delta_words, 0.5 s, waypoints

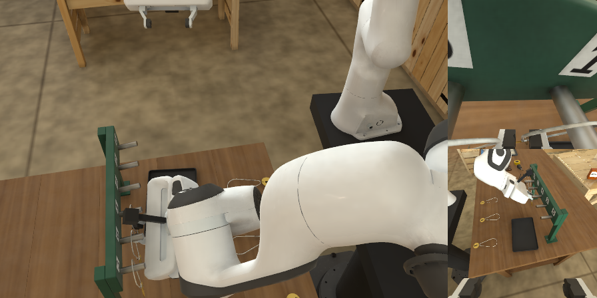R -129 492 818, -1 60 -80, -100 2 3, 80. L -178 728 411, -86 51 11, -5 -28 96, 13. Camera 856, 0 75 66, 100 0 0

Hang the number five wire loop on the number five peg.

R right 0 L left 1 down 1 near 1 tipaway 0 close 13
